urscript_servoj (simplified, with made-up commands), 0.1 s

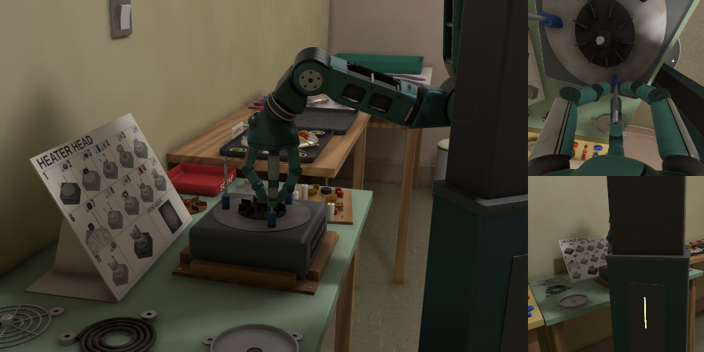R joints -67 -13 121 -18 -72 -153, 221 246 152, 0 0 -100, -77 -64 0, 18, tips 0 -19 152, 15 9 152, -14 8 152. Torso joints 839. Base. Camera -746 639 517, 89 -35 -30, -36 -93 1
servoj([-1.1617, -0.2217, 2.1131, -0.3064, -1.2613, -2.6738])
rq_move(224)
set_thumb([0.000, -0.019, 0.152])
set_index([0.015, 0.009, 0.152])
set_middle([-0.014, 0.008, 0.152])
set_torso([0.839])
set_base([0.000, 0.000, 0.0000])

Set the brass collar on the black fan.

servoj([-1.1613, -0.1767, 2.2637, -0.2929, -1.4510, -2.7343])
rq_move(217)
set_index([0.016, 0.009, 0.152])
set_middle([-0.016, 0.010, 0.152])
set_base([0.000, 0.000, -0.0003])
